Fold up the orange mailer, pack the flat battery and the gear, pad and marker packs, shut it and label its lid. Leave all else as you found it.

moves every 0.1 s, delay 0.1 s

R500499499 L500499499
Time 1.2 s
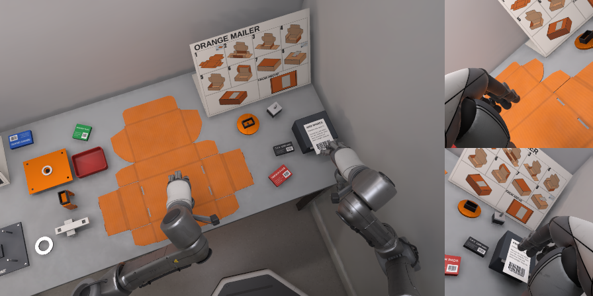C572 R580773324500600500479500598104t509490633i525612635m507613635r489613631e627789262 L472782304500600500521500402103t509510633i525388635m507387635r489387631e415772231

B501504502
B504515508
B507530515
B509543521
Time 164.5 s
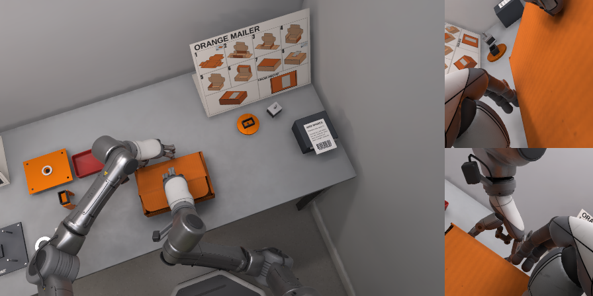C572 R462790312493597525471474592051t513517634i526584635m507584635r489544571e539800254 L443814342500600500409500458088t510501633i526396635m507397635r489456571e389762252

R500519501501500501500t500502500e518498506
R499519504504500501500t500502500e516500498 Lt500501501
R499519505507500502500t501512499i500497500m500497500r500500499e516502493
R500516502506500502500t502513499r500500498
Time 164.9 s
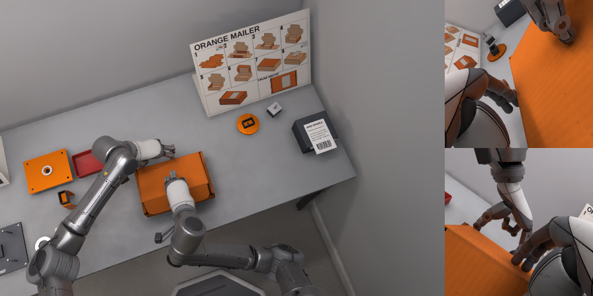C572 R462798312492596527472472592056t512511634i525583636m507583635r489544571e547800256 L443814342500600500409500458089t510502633i526396635m507397635r489456571e389762252

R501512498t501511500i500499500m500498500
R502509495498500500500t500502500i500501500m499500500r500500501 Lt500499500
R502506494494500499500t500499500i500499500m500499500
R503504493491500498500t499497500i500499500m500499500
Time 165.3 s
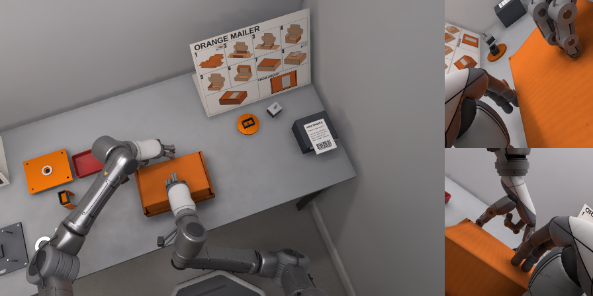C572 R462803312491595531472467590052t513515634i526582636m507584635r489544570e551801253 L443814342500600500409500458090t510503634i526396635m507397635r489456571e389762252

R503505492490500497500m500497500
R502507493492500497500i500499500m500498500
R501508495495500498500t500497500i500502500m500499500
R501509497497500499500t499494500i500506500m500503500
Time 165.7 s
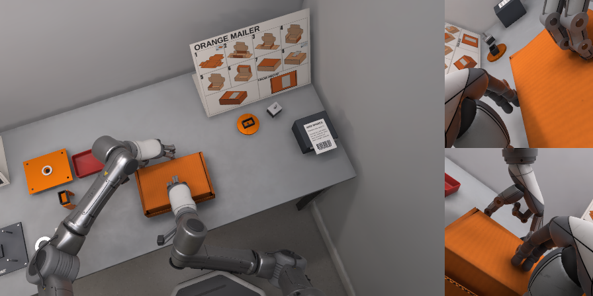C572 R463806309494598519471480594055t512512635i526582636m507585636r489544571e548801252 L443814342500600500409500458089t510502634i526396635m507397635r489456571e389762252

R501510497i500507500m500504500
R500508498499500500500t500497500m500504500
R500506498t500501500i500501500m500504500
R500503499499500500500
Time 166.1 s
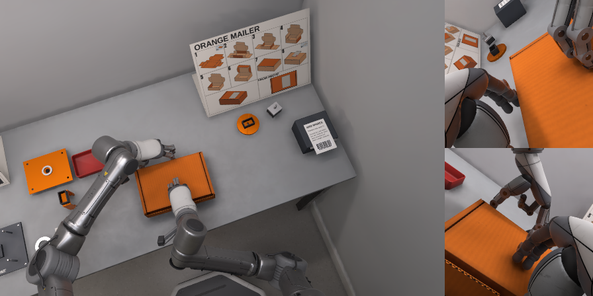C572 R463809308495598517471482594066t511507635i526589636m507588635r489544571e549802251 L443814342500600500409500458089t510502634i526396635m507397635r489456571e389762252

hold
Rt500501500
hold
R501496499 L500497500
R504479500i500499500e496497511 L498483506
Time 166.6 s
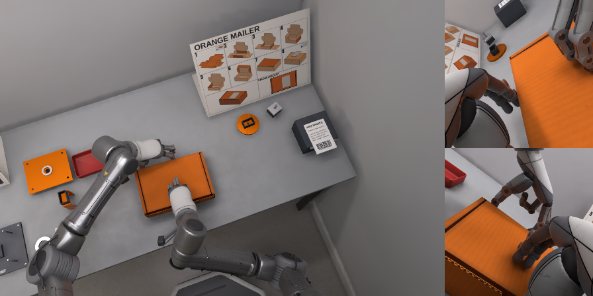C572 R463810308495598517471483594065t512509635i526589636m507590635r489544571e549802250 L443814342500600500409500458089t510502634i526396635m507397635r489456571e389762252

R510460501i500501500e493494518 L496467511500500499500i499502500m500502500
R524456503t500501500i500504500m500501500 L493457504501501497500t501496500i499505500m500504500
R537464505t500499499i500502499m500501500 L489458491502503494500t501495500i500506500m500506500
R546474506502500500500t500502499m500500501 L483468478504504490500t501492500i500508500m500508500
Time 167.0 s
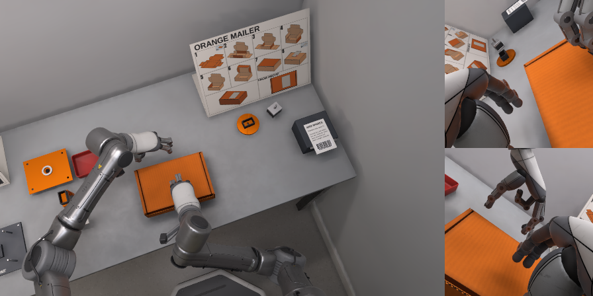C572 R468797309495598516471483594066t512509635i526590636m507591635r489544571e548800255 L441803344502600500409502458086t510501634i525398635m507398635r489456571e386757254

R551482507505500501500t500505500i500495500m500496500e544494499 L479480470505506486500t501491500i500509500m500509500
R553490509507500502500t500501500i500499500m500499500e556493490 L476488466505507484500t502490500i500510500m500510500
R554497511509500502500t500503500i500498500m500497499e563490479 L476491467505507485500t502490500i500511500m500511500
R554501511510499503500t500505500i500498500m500497500 L481494474504505488500t502490500i500511500m500511500
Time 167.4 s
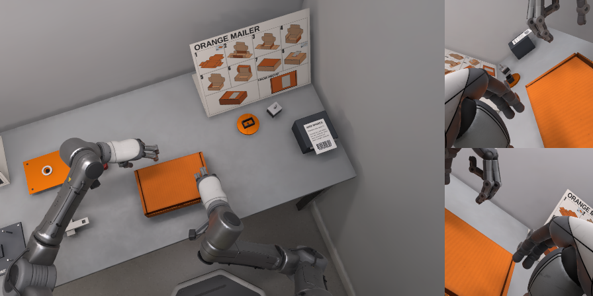C572 R488789312493597522471477593060t512512634i526588635m507589635r489544571e566798254 L433793334519598507408520466065t512490634i525409635m507409635r489456571e374760242

R554503511510499503500t501513499i499493500m500493499r500500498 L487496481502504491500t502490500i500511500m500511500
R554504511510500503500t500501500i500498500m500498500r500500501 L494498490501502495500t502491500i500505500m500505500
R554504511511500503500t500501500i500498500m500498500r500500501e556475456 L498499497500501498500t501492500i500505500m500505500
R553504510511500504500t500504500i500497500m500497500r500500499e550473454 Lt500497500i500503500m500504500
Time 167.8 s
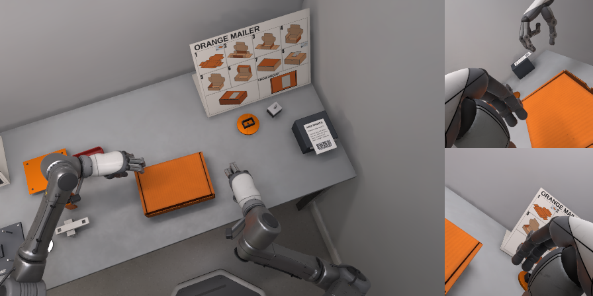C572 R511790318488593535471463589048t514520634i525583635m507584635r489544570e593791239 L428790326532594511410534473040t514478634i526422635m507422635r489456571e369764233

R554504511511500504500t501513498i500494499m500494499r500500497 Lt500501500i500501500m500501500
R554504511511499503500t500501500i500498500m500498500r500499500 Lt500492498i500505499m500504499r500500499
R553504510511499503500t500503500i500498500m500498500r500500501 Lt500499500i500501500m500501500r500501500
R553504510511500504500t500509499i500495500m500495500r500500499 Lt500496500i500502500m500502500r500500499
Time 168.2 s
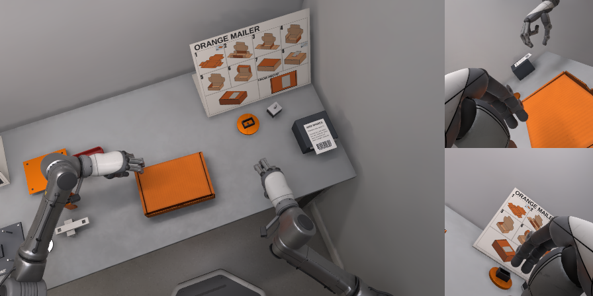C572 R533791324483586548472449582038t515526633i525580635m507580634r489543569e611779221 L428790326533594510410534473033t514474634i526425635m507425635r489456571e370764233

R554504511511500504500t500501501i500498501m500498501r500500501 Lt500490498i499505499m500506499r500500497
R554505511511500503500t500501500i500499500m500499500r500500501 Lt500501500i500499500m500499500r500499500
R554505511511500503500t500505499i500496499m500496499r500500499 Lr500500501
R554505511511501504500t500499500i500499500m501500500r500500501
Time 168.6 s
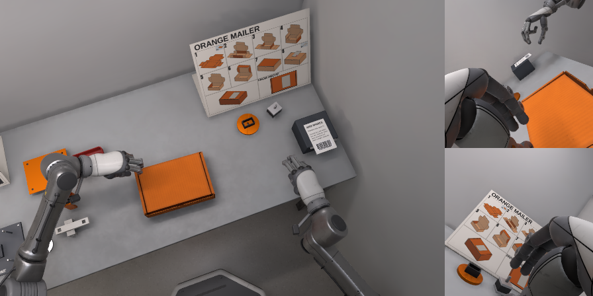C572 R555792329478577560474436573035t515527634i525578635m507578635r489543571e614775205 L428791326533594510410534473021t516466633i525429635m507429634r489457569e370764233

R553505511511501504500t500504499i500497500m500498500r500501500
R553506512511500503500t499497501i500501501m500500501r500500502
R551508512510500503500t500499501i500497501m500496501
R543518513509500503500t500505499i500497499m500497499r500500499
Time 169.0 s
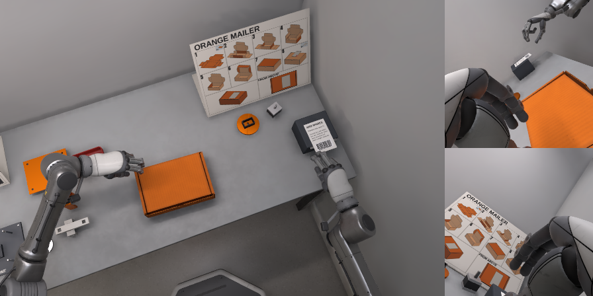C572 R577794335474566571477425562029t515530633i525575635m507576635r489544571e610778200 L428791326533594510410534473031t515473634i525426635m507425635r489457571e370764234

R531529513507501502500t500499500i500499500m500499500r500500499
R516530511504501501500t500499500i500499500m500499500r500500501
R503524507r500500501
R498513503
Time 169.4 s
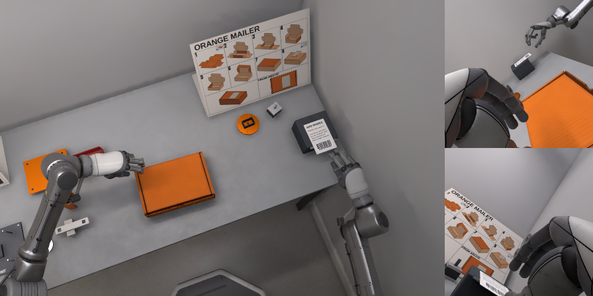C572 R591804341471557577480418554028t515529634i525573635m507573635r489544571e605783205 L428791326532594510410534473031t515473634i525426635m507425635r489457571e370764234

hold
hold
hold
hold
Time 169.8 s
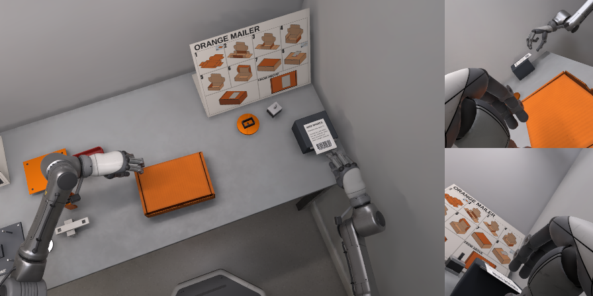C572 R591807342472557577480418554028t515529634i525572636m507572635r489544571e604785207 L428791326532594510410534473031t515473634i525426635m507425635r489457571e370764233

hold
R499498498 L499499498
R498498498
hold
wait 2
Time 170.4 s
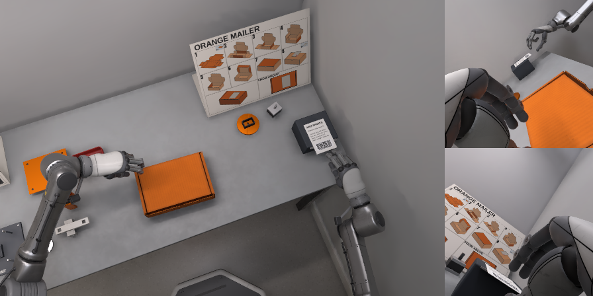C572 R590807342472557577480418554028t515529634i525572636m507572635r489544571e604785206 L428791326533594510410534473031t515473634i525426635m507425635r489457571e369764233

R499503508500499500500i500499500m500499500
R499506517t500505499i500497499m500497499r500500499
R496505522t500501500i500498500m500499500r500499500
R494502521t500503500i500496500m500496500r500499500
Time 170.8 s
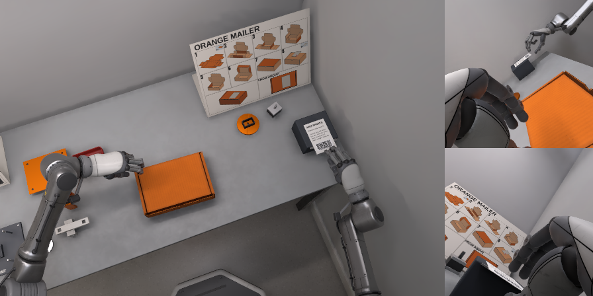C572 R590809348471557577480418554023t515531633i525570635m507570635r489543571e603786213 L428791326532594510410534473031t515473634i525426635m507425635r489457571e369764233

R494500516t500502501m500496501r500500501
R496498510i500497500 L499499498
R498498504t500499500i500499500m500499500r500501500
R499498501t500505498i500496499m500497498r500500499
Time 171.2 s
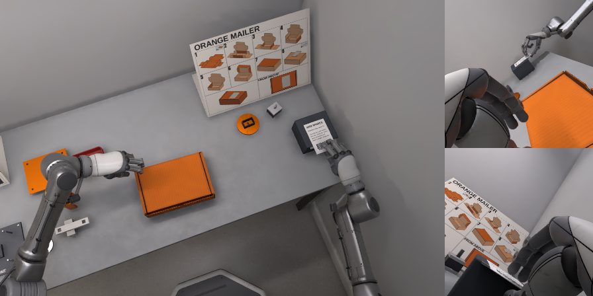C572 R588810353471557576480418554018t516533634i525567635m507567636r489543572e602787218 L428791326532594510410534473031t515473634i525426635m507425635r489457571e369764233

Rt500502500i500499500m500500499
Rt500503500i500497500m500496500
Rt500501501i500497500
Rt501503500i500495500m500496500
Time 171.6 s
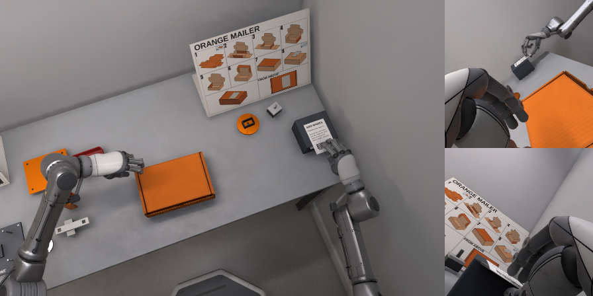C572 R588810353471558576480418554014t516535634i525564635m507565635r489543571e602787218 L428791326533594510410534473031t515473634i525426635m507425635r489457571e369764233

Rt501504500m500497500
Rt501504500
Rt500501500m499500500
Rt500506498i499496499m500497499r500500499
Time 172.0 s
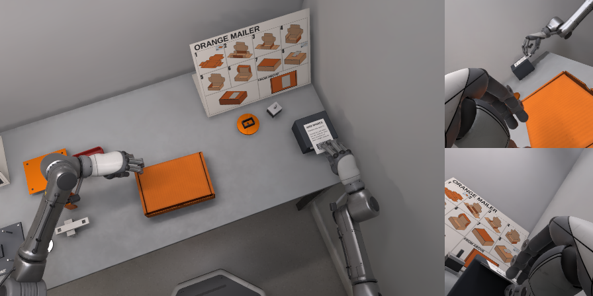C572 R588810353471558576480418554006t517539634i525560635m507561635r489543571e602787218 L428791326533594510410534473031t515473634i525426635m507425635r489457571e369764233

Rt501512496i499493498m500494498r500500497
Rt501515495i498491497m500492497
Rt501512496r500500497
Rt500510496m499492496r500500497
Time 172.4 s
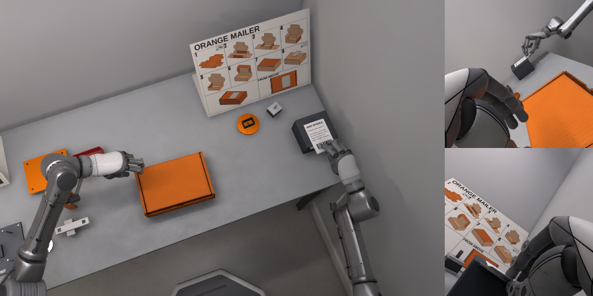C572 R588809353471557577480418554000t518544633i525559635m507560635r489543568e602787218 L428791326533594510410534473031t515473634i525426635m507425635r489457571e369764233

Rt500508497r500500497
Rt500507498i499493498m499493497r500500497
Rt500506498i499494498m499494497r500501497
R499495498t500506498r500501497
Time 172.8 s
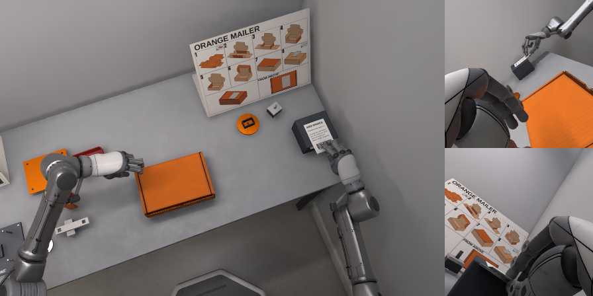C572 R588809353471557577480418553000t517543633i525559635m507559635r489543564e602787218 L428791326533594510410534473031t515473634i525426635m507425635r489457571e369764233

R500486497t500506498i499495498m500495498
R500478495t499505498m500497499r500501498
R501474494t499505499m500499500
R501473494t499503499i500498499r500501499
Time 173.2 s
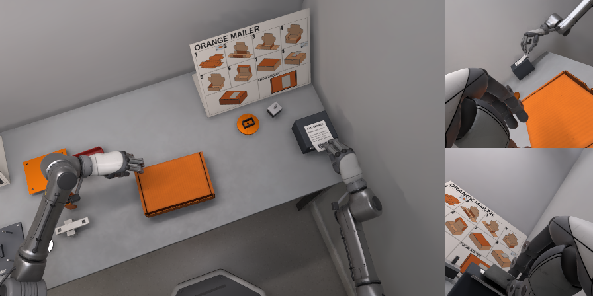C572 R588803352471558576480418554000t518544633i525557635m506557634r489545561e605785217 L428791326533594510410534473031t515473634i525426635m507425635r489457571e369764233

R501474495t499502499r500502499
R501475495t498501500i500499500r500501500
R502476494t498500500m501500500r500500501
R502476492t498502500r500499502
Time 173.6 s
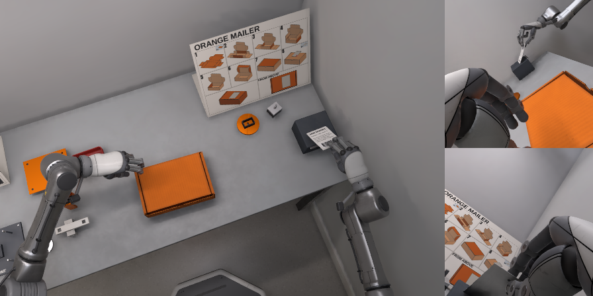C572 R589793351471558576480418554000t517543633i525557635m506557634r489546561e610781214 L428791326533594510410534473031t515473634i525426635m507425635r489457571e369764233

R502475491t498501499m500501500
R490480490t498500500i501500500r500499502
R469490490t498499500r500499503
R452497490t498499500i500501500r500499503
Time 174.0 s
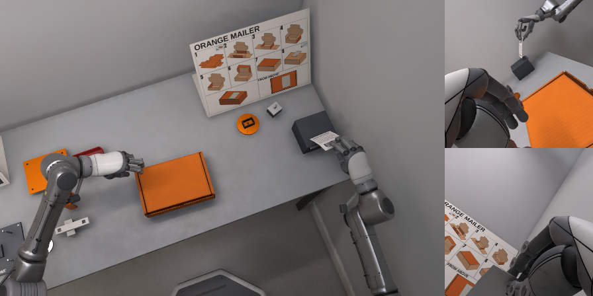C572 R587785347471558576480418554000t517542633i526557635m506558634r489545563e614777211 L428791326532594510410534473031t515473634i525426635m507425635r489457571e369764233

R446499489501501500500r500500503
R447498488r500500502
R448498488t500499501i500503500m500502501r500499506
R449498489500500500500
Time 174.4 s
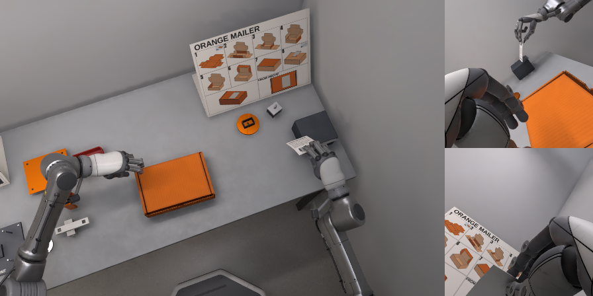C572 R565785343472557577480418554000t517541633i525558635m506558634r489544567e603785207 L428791326533594510410534473031t515473634i525426635m507425635r489457571e369764233

R467499493t500499501
R488499497
hold
hold
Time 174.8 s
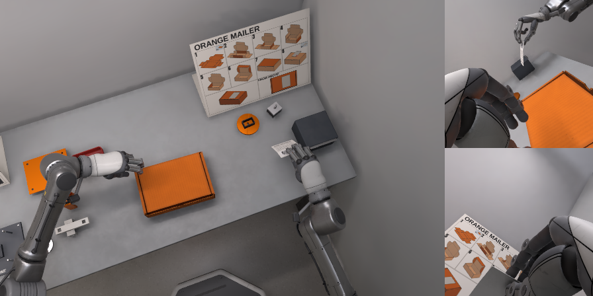C572 R553784341473557577480418554004t517540635i525560635m506560635r489543571e596790207 L428791326533594510410534473031t515473634i525426635m507425635r489457571e369764233

R500499499500500500500
hold
hold
Re503498503
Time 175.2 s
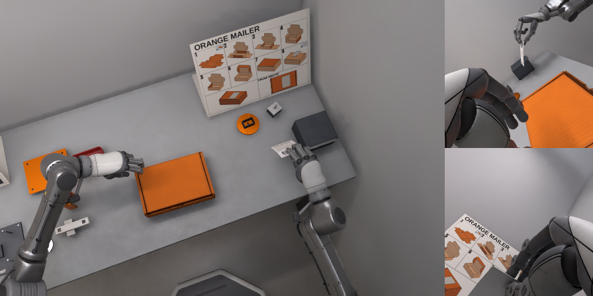C572 R553784341473558577480418554004t517540635i525560635m506560635r489543571e596790207 L428791326533594510410534473031t515473634i525426635m507425635r489457571e369764233

hold
R492500497
R478500494t500501500e491506502 L501499499
R463499492e484510503
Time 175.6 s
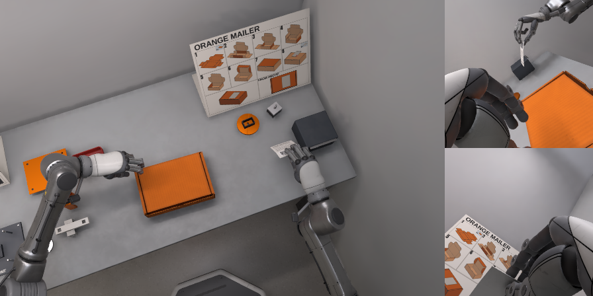C572 R551785340473558577480418554004t517540635i525560635m506560635r489543571e596790207 L428791326532594510410534473031t515473634i525426635m507425635r489457571e369764233

R454499491e477514504
R449498489500500501500e472516504
R447498489500501501500e469516504
R447498489
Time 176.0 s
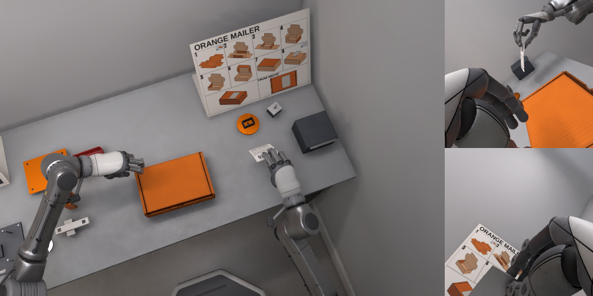C572 R532784336473557577481418554003t517541635i525560635m506560635r489543571e587796208 L428791326533594510410534473031t515473634i525426635m507425635r489457571e369764233

R448499489
R448499489500500500500
R448499489e465511505
R448499489500500500500e475507511
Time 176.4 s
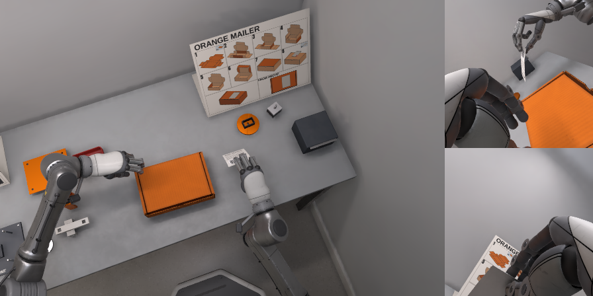C572 R510784332474557578482418555003t517541635i525560635m506560635r489543571e571802208 L428791326533594510410534473031t515473634i525426635m507425635r489457571e369764233

R449500489e484505518
R448499489500500500500t500499500e489504525
R448499489e493503532
R449499489e493502538
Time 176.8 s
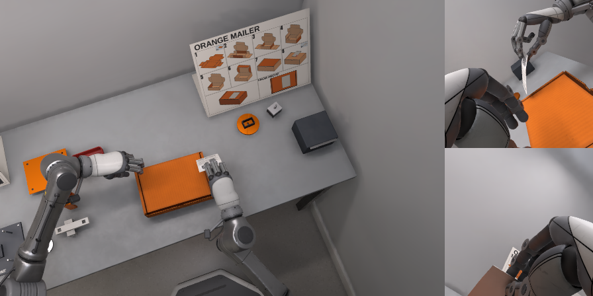C572 R487784328475557578482418555004t517541635i525560635m506560635r489543571e561805214 L428791326533594510410534473031t515473634i525426635m507425635r489457571e369764233

R449500490500500500500e490501542
R455499491e488500541
R466499492e490499533
R480499495e493499522
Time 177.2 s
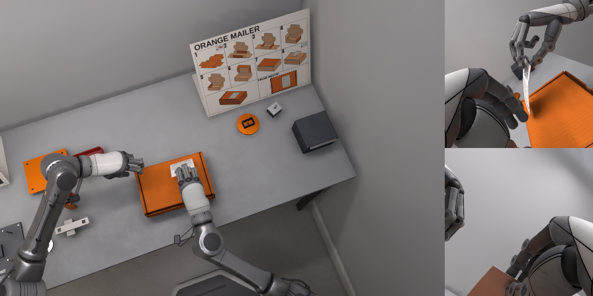C572 R467784324476557579483418554004t517540635i525560635m506560635r489543571e557805229 L428791326533594510410534473031t515473634i525426635m507425635r489457571e369764233

Re497499511
hold
Rt500501499
hold
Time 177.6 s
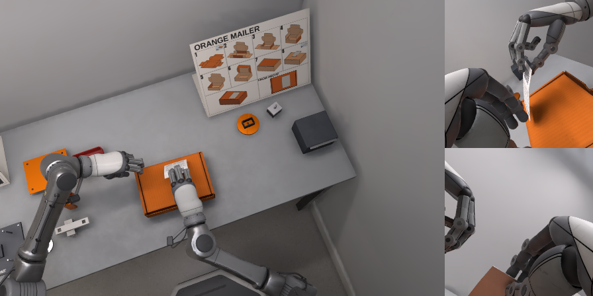C572 R464784323476557578482418554004t517540634i525560635m506560635r489543571e555805234 L428791326533594510410534473031t515473634i525426635m507425635r489457571e369764233

Rt500501500
hold
R502500499 L502499500
hold
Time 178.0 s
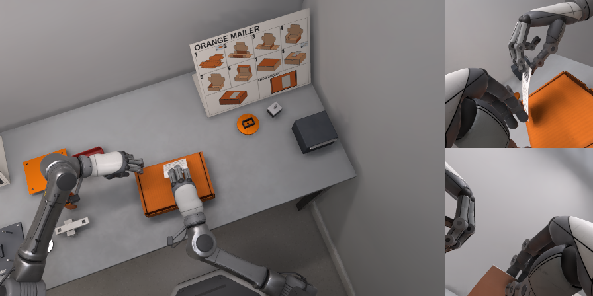C572 R464784323475557578482418555003t517541634i525560635m506560635r489543571e555805234 L428791326533594510410534473031t515473634i525426635m507425635r489457571e369764233

L502499499
hold
Rt500499500
hold
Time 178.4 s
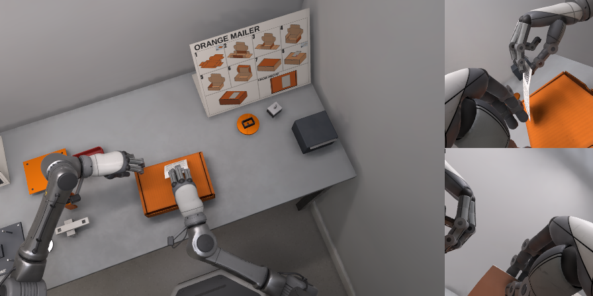C572 R464784323475557578482418555003t517541634i525560635m506560635r489543571e556805234 L428791326533594510410534473031t515473634i525426635m507425635r489457571e370764233

R501501500
R501510500500501501500
R501520499
R502523494
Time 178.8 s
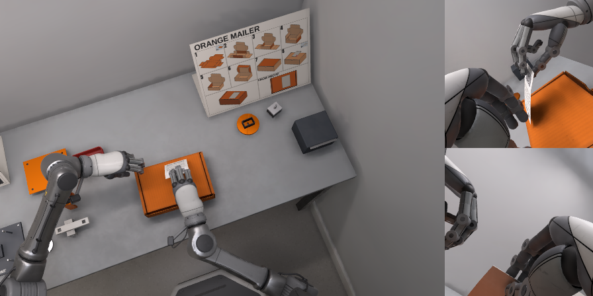C572 R464789323476557578484418555004t517540634i525560635m506560635r489543571e556805233 L428791326533594510410534473031t515473634i525426635m507425635r489457571e370764233

R503522489e510499494
R505521486
R505520485 L505500500500499501500
R505521486 L524506505498499506500
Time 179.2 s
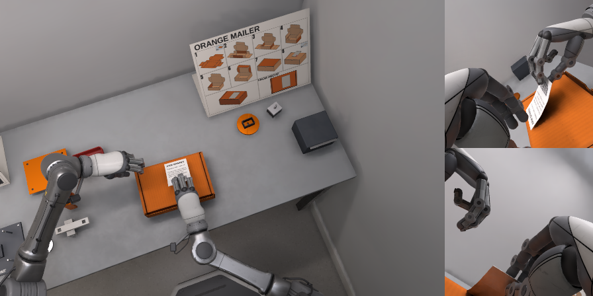C572 R465797319476557578484418555004t517540634i525560635m506560635r489543571e559805230 L428791326532594510410534473031t515473634i525426635m507425635r489457571e370764233

R504521487 L544512509496500512500
R504517491 L556515512496501516500
R503513495t500501500 L558516513496500517500
R502506497 L555521511496500516500
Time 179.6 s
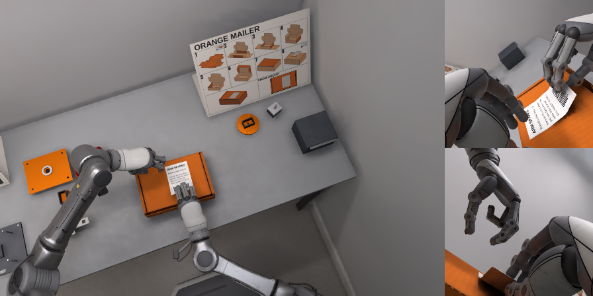C572 R466805314476557579484418555004t517540634i525560635m506560635r489543571e563804227 L445796330516599504406517471031t515473634i526426635m507425635r489457571e377763243

L548525509497500514500
L529526505499500509500
Rt500497500i500502500m500502500 L511524501
R499498500 L501515499
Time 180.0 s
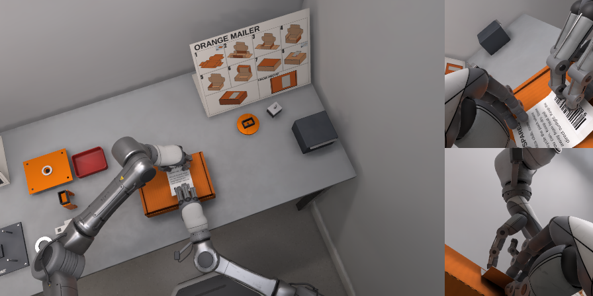C572 R467806314476557578484418555003t517541634i525560635m506560635r489543571e563804226 L461807334500600500404500471031t515473634i526426635m507425635r489457571e392762254

R499497500t499497500
R499497501t499496500i500503500m500503500 Lt500497500i500501500
R500496501 Lt500492499i500503500m500503500r500500498
R500496501t499494500i500504500m500504500 Lt501487498i499505499m500505499r500500497
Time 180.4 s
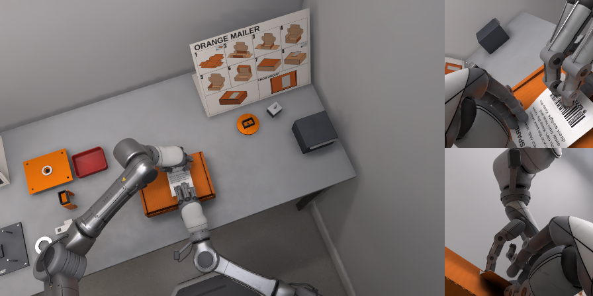C572 R467805314476557578484418555011t516537634i525563635m506563635r489543571e563804227 L461808334500600501404500471031t515473634i526426635m507425635r489457571e393763254

R500496500 Lt501486497i499506499m500506499r500500497
R502497494 Lt500491498i499505499r500500497
R504498487 Lt499501500i500503500m500499500r500500497
R505499482 Lt498506502i500498501m500497501r500500497
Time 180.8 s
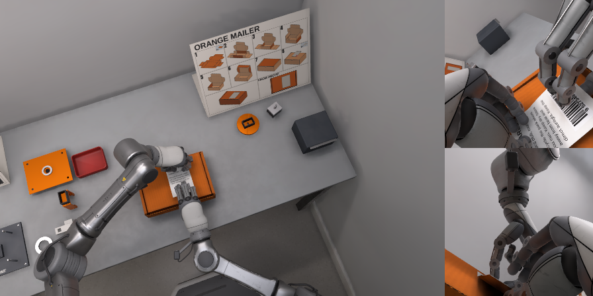C572 R467804313476557578484418555018t515532635i525567635m506566635r489543571e563804226 L461808334501600501404501471012t517461631i525432633m507432633r489457567e393763254

R505499481t500502500 Lt498508502m500496502r500499497
R505500483 Lt498508502i501496502m500496502
R504499485t500502500 L499506498t498508502r500499500
R503500491 Lt498508502i501495501r500500502
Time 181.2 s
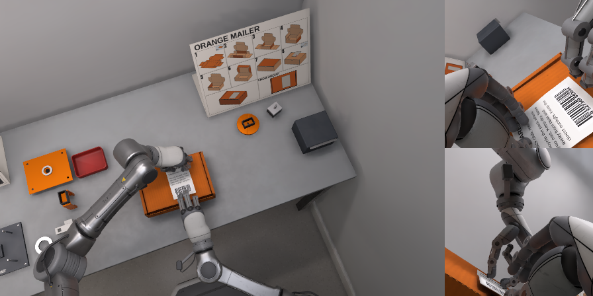C572 R469804306476557578483418555017t516533634i525567635m506566635r489543571e566804221 L461808334500600501404501471016t516464632i525431634m507430634r489456564e393763254

Rt500501500 Lm500496501r500500503
Lt498507502r500501503
Lr500500503
L499506498499500500500t498508502
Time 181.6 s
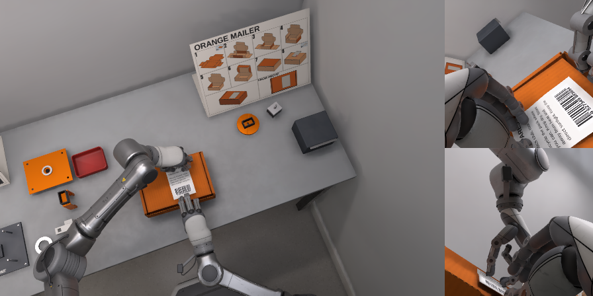C572 R470804304476557578484418555016t516534634i525567635m506566635r489543571e567804219 L461808334500600501404500471018t516464632i525430634m507429634r489456567e393763254

Lr500500502
R499499499
hold
hold
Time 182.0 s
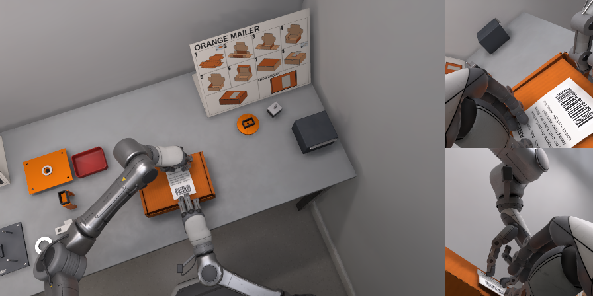C572 R470804304476557578484418555016t516535634i525567635m506566635r489543571e567804219 L461808334500600500404500471018t516464632i525429634m507429634r489456569e393763254

hold
R512492492t500498500i500502500m500502500 L500498497
R525484487e524493489 L501490493
R535480495t499496499i500504500m500505500e531490494 L505489482r500500501
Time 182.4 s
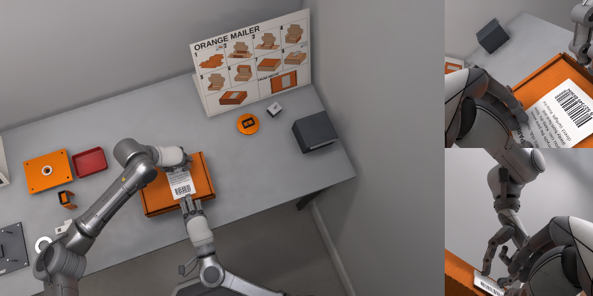C572 R473802303476557578483418555018t516534634i525568635m506567635r489543571e569803218 L461807334500600500404500471026t515469634i526427635m507427635r489456569e393763254

R539479509t500498500i500501501m500502501e533489503 L508494472t500503500r500500502
R541480517t499496500i500504500m500504500e533487508 L506504477i500499501m500499501
R541481519t500498500i500502500m500502500e533486509 L503510490
R541481520t499495500i500505500m500505500e533484509 L501510497
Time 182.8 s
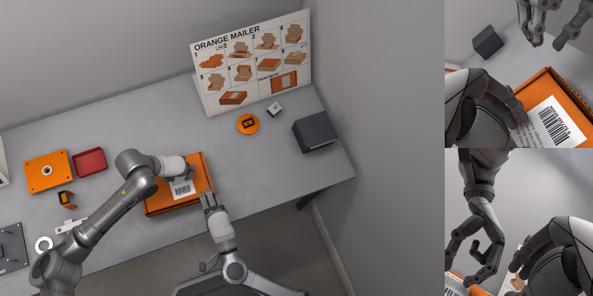C572 R491792308475558578483418555026t515530634i525572635m506572635r489543571e586797218 L463807325500600500404500471032t515473634i526425636m507425636r489456571e389766249

R539481519t500499500i500501500m500501500e531483509 L501505498
R531484514t499496500i500504500m500504500e525485507 L500497497m500499500
R521489509t499495500i500505500m500505500e517489505 L501491493t500499500
R511494504 L504490482
